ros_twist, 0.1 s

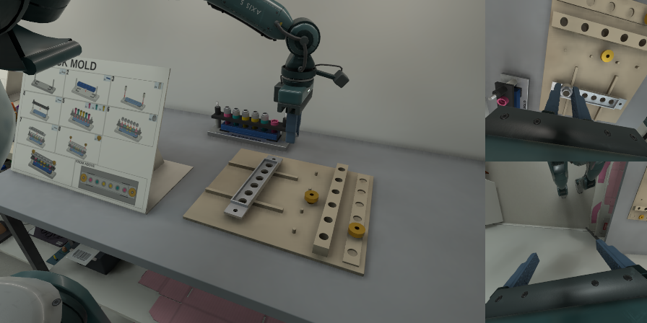R 317 -154 492, 0 0 -100, 0 100 0, 110. L 309 564 113, 0 0 -100, -33 -94 0, 21. Base. Camera 246 -42 425, -7 84 -54, 100 8 0

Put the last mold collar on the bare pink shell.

right_twist: {linear: {x: 0.000, y: 0.000, z: 0.000}, angular: {x: 0.00, y: 0.00, z: 0.00}}
right_gripper: {position: 0.110}
left_twist: {linear: {x: -0.052, y: 0.221, z: 0.043}, angular: {x: 0.00, y: 0.00, z: 0.00}}
left_gripper: {position: 0.010}
cmd_vel: {linear: {x: 0.000, y: 0.000}, angular: {z: 0.00}}
